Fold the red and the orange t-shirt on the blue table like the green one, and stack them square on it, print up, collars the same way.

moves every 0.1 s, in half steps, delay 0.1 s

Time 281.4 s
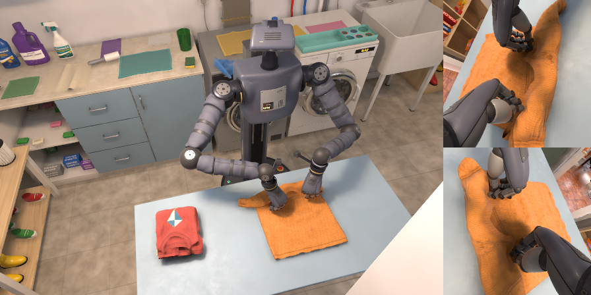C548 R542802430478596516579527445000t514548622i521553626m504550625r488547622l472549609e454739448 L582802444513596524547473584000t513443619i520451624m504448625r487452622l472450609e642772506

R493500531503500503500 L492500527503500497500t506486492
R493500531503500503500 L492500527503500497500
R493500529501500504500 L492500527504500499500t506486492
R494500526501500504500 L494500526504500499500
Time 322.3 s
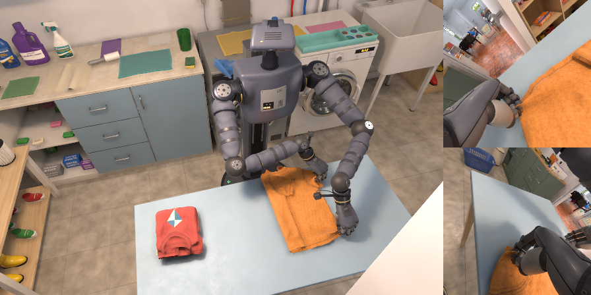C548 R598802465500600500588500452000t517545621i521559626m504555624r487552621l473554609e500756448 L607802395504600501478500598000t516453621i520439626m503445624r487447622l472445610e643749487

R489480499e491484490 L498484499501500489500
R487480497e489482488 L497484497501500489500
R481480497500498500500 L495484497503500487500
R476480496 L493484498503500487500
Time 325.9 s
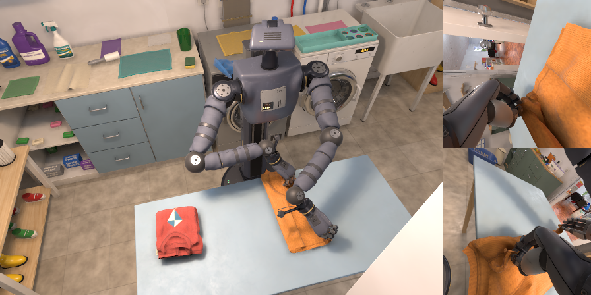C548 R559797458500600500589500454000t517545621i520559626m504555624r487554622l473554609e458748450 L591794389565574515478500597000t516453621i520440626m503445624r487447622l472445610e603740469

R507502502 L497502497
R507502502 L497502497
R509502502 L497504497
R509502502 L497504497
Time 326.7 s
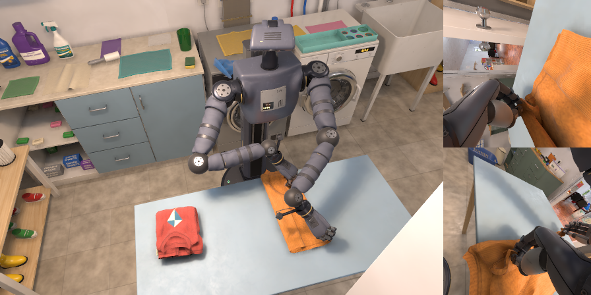C548 R562798458500600500589500454000t517545621i520559626m504555624r487553622l473554609e462750449 L590795388565574515478500597000t516453621i520440626m503445624r487447622l472445610e598741469

R507502502 L497504497
R506502500 L497502497
R504502501 L498500499
hold
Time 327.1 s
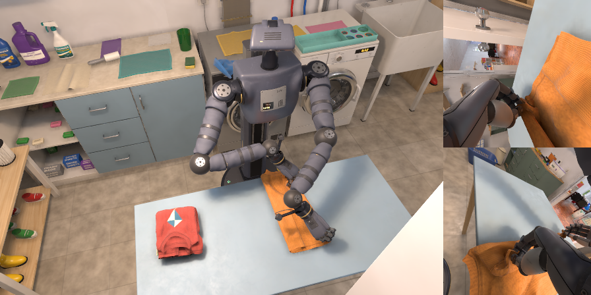C548 R563799458499600500589501454000t517545621i520559626m504555624r487553622l473554609e463750449 L589796387565574515478500597000t516453621i520440626m503445624r487447622l472445610e597741469

hold
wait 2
R496500501t502519491i500482493m501494497r500499499 L501500498t502483492i500516494
R495500503t500507497i500490496m501499499r500503500l499504500 L501500496t500495498i500509497m501501499r500496500l500496500
R493500504t498492502i500499499m500505501r500507500l499508500 L500500494t499509503i500502499m501495501r500492500l499492500
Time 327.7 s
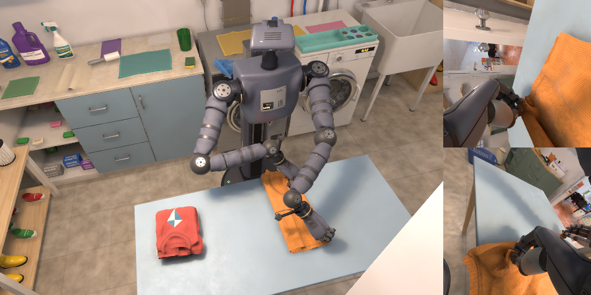C548 R563799459500600500589500454000t517545621i520559626m504555624r487553622l473554609e463750449 L589796387565574515478500597000t516453621i520440626m503445624r487447622l472445610e596741469

R493500504t498488503i500501500m500505501r500507499l500508500 L501500496499500502500t498514504i500499500m500494501r500492500l500492500
R495498503t498483503i501506500m500508501r500508499l500506500 L501498498t499517503i500494500m500491501r500492500l501494500
Rt499489501i501505500m500504500r500504500l500505500 L501500498499500502500t499510501i500496500m500496500r500497500l501496500
R500498500t500494500i500505500m500504500r500504500l500506500 L501500498499500502500t500506500i500496500m500496500r500496500l500495500
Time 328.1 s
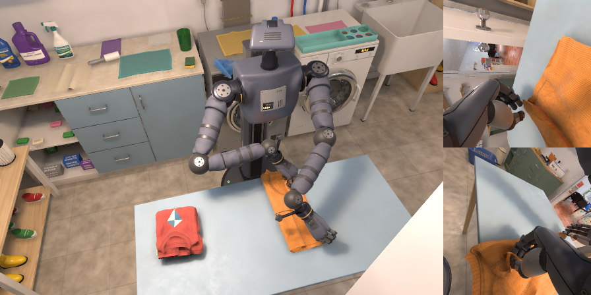C548 R562799459500600500589501454012t515534624i521561625m504561625r487562621l472562609e462750449 L589796386564575515477500597013t515466624i521439625m504438625r487438622l472437610e596741469

R498498500m500502500 L500498500499502504500i500497500r500497500
R498494500m500502500r500502500 L500494502500504506500e526492497
R500488502500498500500t500499500i500501500l500501500 L503488503498506509500t500501500m500499500l500499500
R502480501500496500500m500501500 L505480505497512513500r500499500
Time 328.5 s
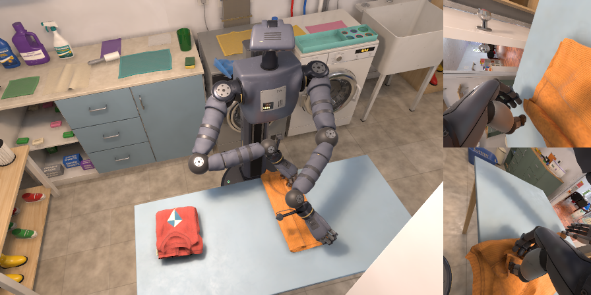C548 R561798459500600500589501454022t515528624i521565625m504565625r487566622l472568609e461750449 L589796386562577513479500598022t515472624i521434625m504435625r487434622l472432610e599740469

R504472501500496500500e501478487 L508478506498516517500
R504470501500494500500 L510478506499518519500
R502472501500494500500r500501500l500501500 L508484506499520519500
R502478501500494500500 L508490508499520519500
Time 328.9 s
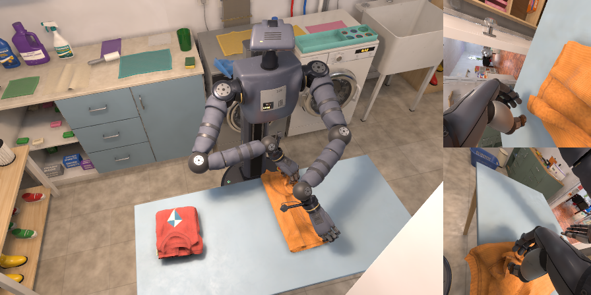C548 R562793460500600500590500457023t515528624i521566625m504566625r487566622l472568609e462746447 L590792387554584506490500599023t515472624i521434625m504434625r487433622l472432610e613739470

R504484499500494500500 L508496508500520516500r500501500
R506492500500494500500 L512498507500520516500
R507498502500494500500t500501500i500499500m500499500r500499500l500499500 L512500507500520516500t500499500i500499500l500501500
R509500504500494502500 L515500509500520516500t500495499i500501500m500501500
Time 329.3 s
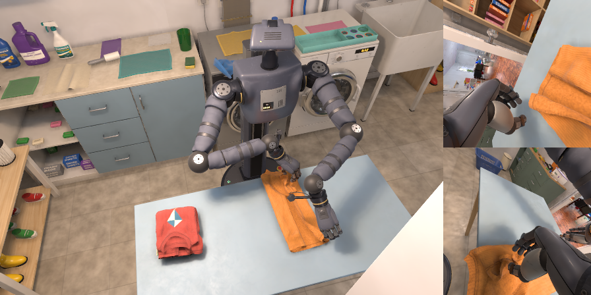C548 R563789460500600500592500461023t515528624i521566625m504566625r487567622l472569609e462744446 L592790388543590497505500600023t515472624i521434625m504434625r487434622l472432610e626739474

R511500503500494502500t501500500i500499500r500498500l500498500 L515500509503520518500t500498500i500502500m500502500r500501500
R516500504500496502500t501504499i500498499m500499499 L517498508503522518500t500497499i500501500m500501500l500501500
R518500506500494502500t500502500i500498500m500498500r500498500l500498500 L517500510503524518500t500500501i500502500m500502500r500502500l500502500
R520500505501494504500t500504500i500498500m500499500 L519500512503524518500t500498500i500501500m500501500r500502500e546496525
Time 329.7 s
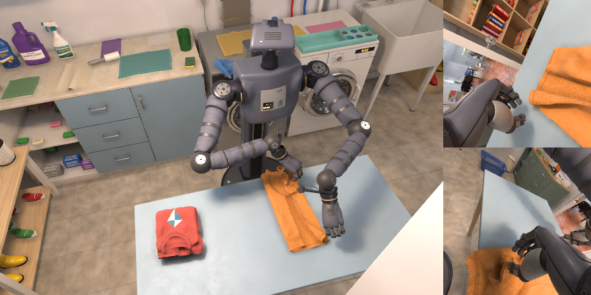C548 R565790461499600500594501465021t515529624i521565625m504565625r487565622l472567609e465744445 L594790389530595493521501598019t515469624i521435625m504435625r487435622l472433610e636741479

R522500507501494504500t500500501m500498501r500497500l500497500 L521500511503524518500t501493498i500504499m500502499r500503500l500503500
R523500509503494503500t500503500i500498500m500499500 L521498511504526517500t500499500i501500500m500501500
R524498506501494504500t501510497i500495499m500496499r500496500l500496500 L521500511504526517500t500495499i500502500m500502500r500503500l500503500
R527498508501494504500t500502499i500499500m500498499 L523500511504526517500t499502501i500501501
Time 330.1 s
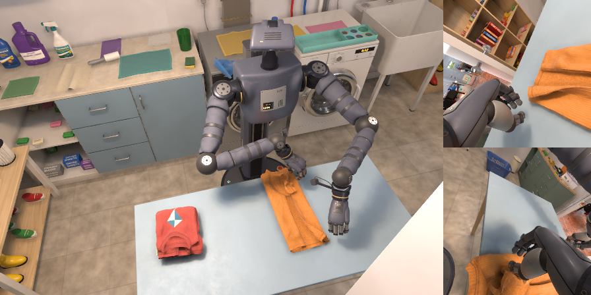C548 R570790462496600501595504470016t515532624i521562625m504563626r487562622l472564609e472744443 L598790392516598490538503592012t516465623i521438625m504437625r487438622l472436610e645740485

R525500508501494504500t500507498i500497499m500497499 L521500511506526517500t500500501i500503501m500503501r500502500
R516500506t499497502i500500501m500498501 L514498507503516512500t500495498i500503499m500502499
R504500501500498500500t500501500i500499500m500499500 L505500503501506504500t500500501i500502500m500502500
Rt500496502i500500501 Lt500501501
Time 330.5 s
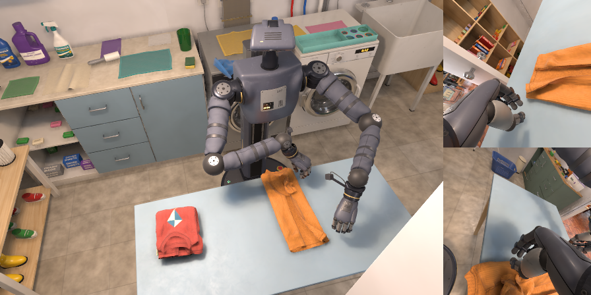C548 R575789463493600502596507473006t515538623i521559625m504560625r487560622l472561609e478743442 L602790394503600492553505585010t515464624i521440625m504440625r487440622l472438610e650741488

R498500500t500498501 Lt500503501
Rm500500501
hold
hold
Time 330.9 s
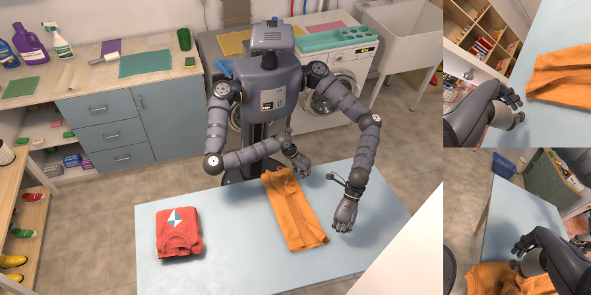C548 R575789463493600502596507474010t515535625i521559626m504560625r487560622l472561609e478743442 L602790394503600492553505584010t515465624i521441626m504441625r487440622l472438610e650741488

hold
hold
R500512500500498502500 L500510500501502504500i500501500l500501500
R500522500t500501500i500499500m500499500r500499500 L500522500501506506500r500501500
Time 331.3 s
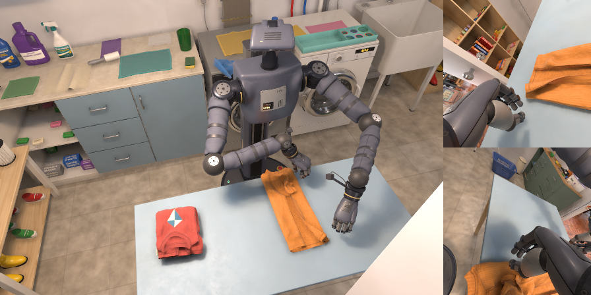C548 R575789463493600502596507474010t515534625i521559626m504559626r487560622l472561609e478743442 L602791394503600492553505584010t515465624i521441626m504441625r487440622l472438610e650741488

R500526498500496502500 L498526499502506508500t500499500m500501500
R497524497l500499500e496502501 L495522497501506506500i500501500l500501500
R495520497500498500500 L493520498501506506500t500495499i500503499
R493516498500498500500 L492518500499506504500t500499500i500501500
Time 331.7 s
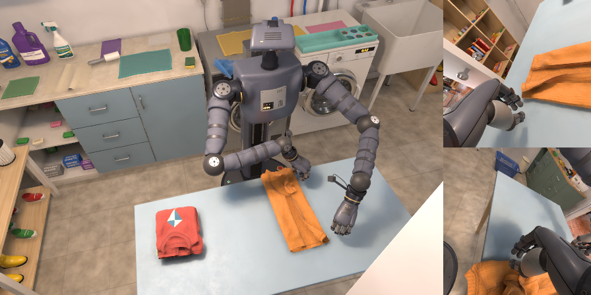C548 R574795463492600502597508476008t515535625i521558626m504559626r487559622l472561609e478745443 L601795394498600493556507582008t515465624i521442626m504441625r487441622l472439610e648744488

R493514498 L492514500499506504500
R493512496 L491512498499506502500i500499500
R491510496500500502500 L489510497499506502500
R486506495 L487508497499506502500t500501500
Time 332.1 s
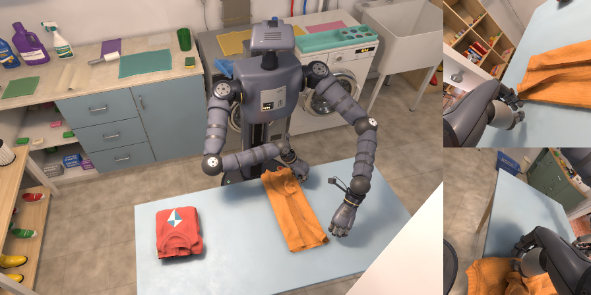C548 R573798463492600502597508477008t515535625i521558626m504559626r487559622l472561609e476746443 L599799393495600493560509580006t515463624i521443625m504442625r487441622l472440610e647746488

R482504494 L484506496498504500500
R480504495 L483504496498504500500
R478502495 L482502494
R478500495 L482500494
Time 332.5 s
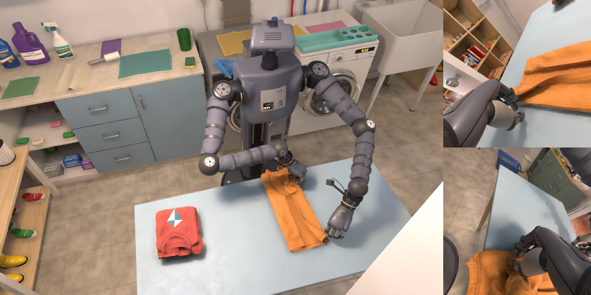C548 R569799461491600502597509477008t515535625i521558626m504559626r487559622l472561609e472746444 L596800392494599492563510577007t515464624i521442625m504442625r487441621l472440610e644748487

R476500494 L482500494
R474500494 L480500495
R474498494 L480500493
R474498494 L478500493
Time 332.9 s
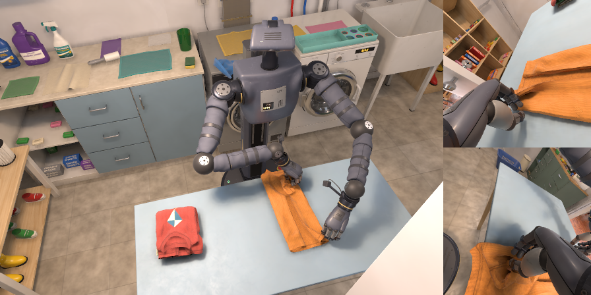C548 R564799460491600502597509477008t515535625i521558626m504559626r487559622l472561609e467745445 L592800391493599492563510577007t515464624i521442625m504442625r487441621l472440610e642748485

R473500492500502500500 L480500493e487492489
R473500492 L480500493
R472500495500502500500 L480498493
R472500495 L478500493
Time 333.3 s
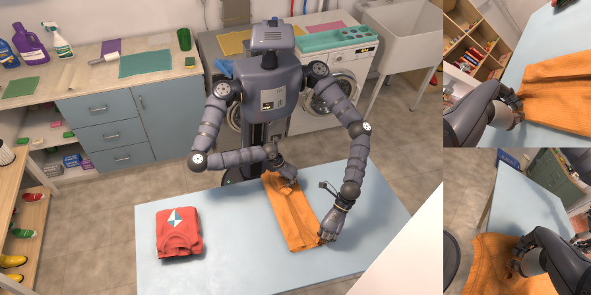C548 R559799458491600502597509476008t515535625i521558626m504559626r487559622l472561609e460743447 L587800389493599492563511577007t515464624i521442625m504442625r487441621l472440610e639747483

R473500492 L480500493
R475500492500502500500 L480502493
R475500492 L482500494500498500500
R474500494500502500500 L482500494
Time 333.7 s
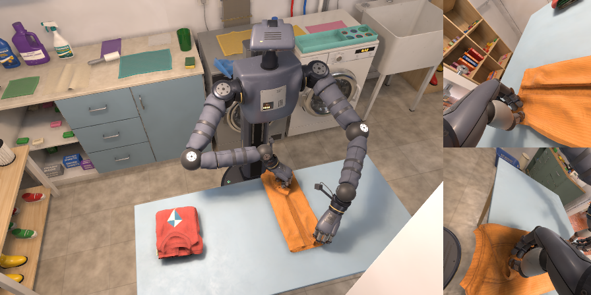C548 R553799457491600502596509475008t515535625i521558626m504559626r487559622l472561609e454742449 L583801388493599492563510577007t515464624i521442625m504442625r487441621l472440610e635747481

R474500494500502500500 L480500493
R474500494500504500500 L480500493500498500500
R474500494 L480500493
R474500494500504500500 L482500494500498500500
